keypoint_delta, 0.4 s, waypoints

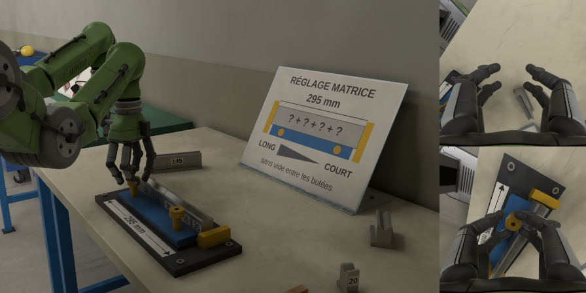R -200 360 948, 0 100 -1, 50 0 87, 16, tips 18 -21 147, 18 11 144, -18 18 147, -18 -11 144. L -314 325 1195, 0 100 0, 16 0 99, 42, tips 18 29 147, 18 -29 147, -18 -29 147, -18 29 147. Base. Camera 441, 0 29 96, 100 1 0

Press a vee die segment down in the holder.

R531450469483500470520499532t500486500i500526503m500517500r500474502 L499499499501500500501501500t500499500i500500500m500500500r500500500 B500500500
